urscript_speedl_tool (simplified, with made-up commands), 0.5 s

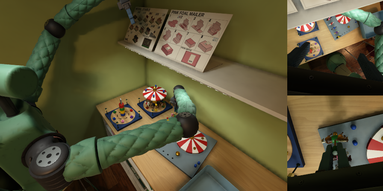R 251 843 950, 0 100 0, 71 0 -70, 11. L -65 135 921, 33 94 -12, 6 -15 -99, 110. Base. Camera 968, -2 58 82, 100 4 0

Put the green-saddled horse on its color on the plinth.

right: speedl(in_tool([-0.004, -0.004, -0.043, 0.00, 0.00, 0.00]), a=5)
right: rq_move(255)
left: speedl(in_tool([0.000, 0.000, 0.000, 0.00, 0.00, 0.00]), a=5)
left: rq_move(0)
set_base([0.000, 0.000, 0.000])
